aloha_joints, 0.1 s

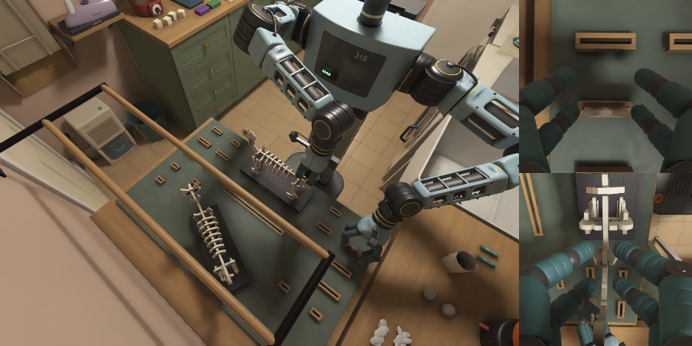R joints 112 -5 -106 78 -66 78 78, 424 104 1065, 4 -1 -100, -100 0 -4, 14, tips 19 -17 132, 19 14 132, -19 14 132, -19 -16 132. L joints 89 82 -111 122 -128 51 -35, 479 333 933, 50 0 -87, 0 -100 0, 47, tips 19 31 131, 19 -32 131, -19 -32 131, -19 32 131. Torso joints 751. Base. Camera 778 194 1661, -39 -30 -87, -63 78 1
[1.558, 1.423, -1.946, 2.128, -2.236, 0.895, -0.608, 0.42, 0.019, 0.031, 0.131, 0.019, -0.032, 0.131, -0.019, -0.032, 0.131, -0.019, 0.032, 0.131, 1.962, -0.093, -1.847, 1.360, -1.155, 1.369, 1.356, 0.13, 0.019, -0.017, 0.132, 0.019, 0.014, 0.132, -0.019, 0.014, 0.132, -0.019, -0.016, 0.132, 0.751, 0.000, 0.000, 0.000]

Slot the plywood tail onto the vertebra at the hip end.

[1.556, 1.422, -1.946, 2.126, -2.236, 0.894, -0.607, 0.34, 0.019, 0.026, 0.131, 0.019, -0.027, 0.131, -0.019, -0.027, 0.131, -0.019, 0.027, 0.131, 1.962, -0.094, -1.847, 1.358, -1.154, 1.369, 1.356, 0.63, 0.019, -0.043, 0.131, 0.019, 0.044, 0.131, -0.019, 0.043, 0.131, -0.019, -0.043, 0.131, 0.751, 0.000, 0.000, 0.000]
